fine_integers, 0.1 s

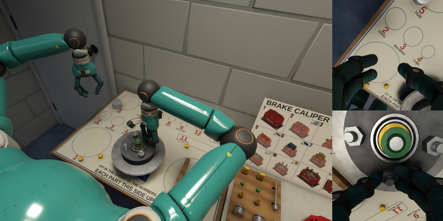R 422 -67 132, -1 -1 -100, 57 82 -1, 16, tips 0 -16 146, 12 16 147, -12 17 146. L 478 259 212, 0 0 -100, 62 -78 0, 27, tips 0 23 145, 12 -21 146, -12 -22 146. Base. Camera 19 -293 710, 68 28 -67, 42 -91 5
42155,-6707,13218,-9461,-29924,214,1593,0,-1620,14608,1152,1623,14676,-1151,1743,14648,47849,25940,21150,29648,10302,10,2718,0,2267,14520,1152,-2144,14622,-1152,-2178,14621,0,0,0

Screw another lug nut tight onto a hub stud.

42258,-6813,13018,-2626,-31305,220,90,0,-1120,14407,1152,1323,14576,-1152,1443,14548,47862,25942,21147,29648,10302,10,2691,0,2256,14526,1151,-2093,14602,-1152,-2106,14656,-2,-2,0
